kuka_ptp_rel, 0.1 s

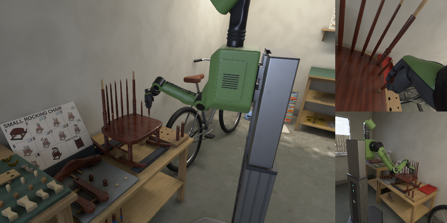R joints 18 27 92 -79 41, 564 -405 263, 5 -5 -100, 73 -68 7, 2, tips 15 36 124, 24 52 126, 6 54 125, -10 42 57. Torso joints 764. Base. Camera 17 917 838, 27 -88 -39, -95 -31 3

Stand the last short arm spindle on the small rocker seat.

PTP_REL {A1 0.04, A2 -0.08, A3 -0.18, A4 0.14, A5 -0.03}
GRIP(0.0)
